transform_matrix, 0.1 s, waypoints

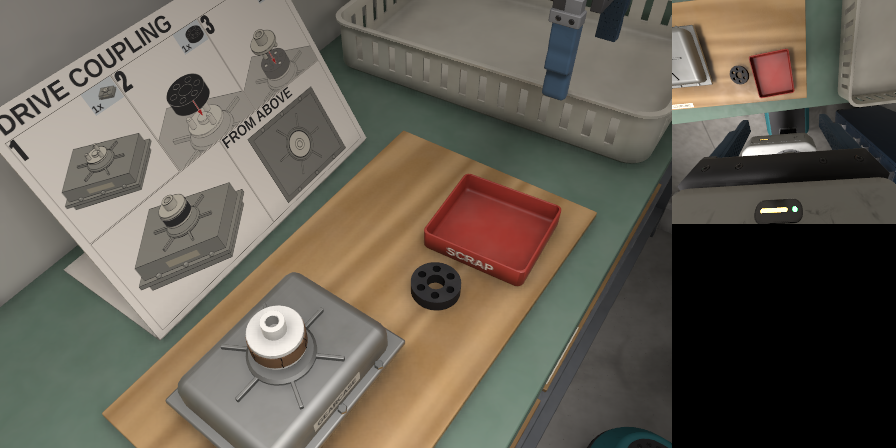R 412 -4 1111, 0 0 -100, 0 -100 0, 99. Camera 253 501 1442, 48 -47 -74, -77 -63 -9
matrix: 1.000 0.001 -0.001 0.412 0.001 -1.000 -0.001 -0.004 -0.001 0.001 -1.000 1.111; gripper: 0.099

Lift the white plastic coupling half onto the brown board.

matrix: 1.000 0.000 0.000 0.421 0.000 -1.000 0.000 0.018 0.000 0.000 -1.000 1.108; gripper: 0.069
